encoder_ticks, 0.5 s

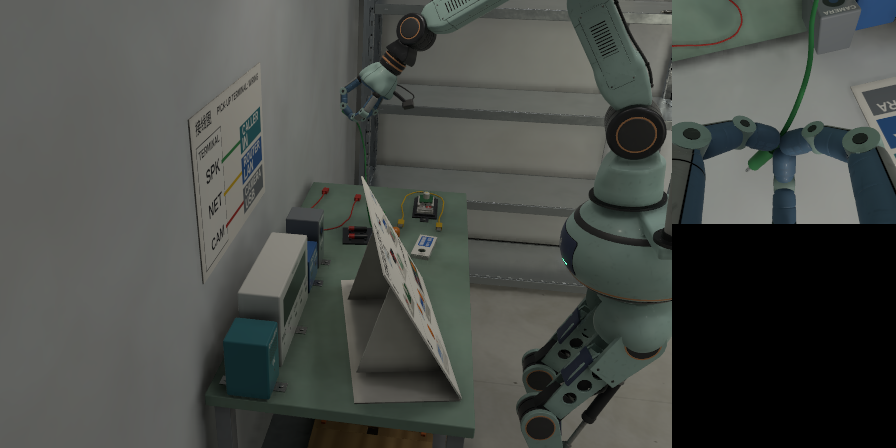R joints 8 17 100 28 25 -81, 617 -43 330, 58 10 -81, 49 75 44, 2, tips 0 -12 133, 3 3 133, -9 5 132. Torso joints 297. Base. Camera 402 1471 797, 14 -89 -44, -99 -17 1
2143,2245,3181,2365,2331,1128,2,0,-12,133,3,3,133,-9,5,132,297,0,0,2048

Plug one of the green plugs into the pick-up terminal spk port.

2143,2245,3182,2365,2331,1128,0,0,-9,131,-2,-1,129,-6,3,130,297,11,81,2047
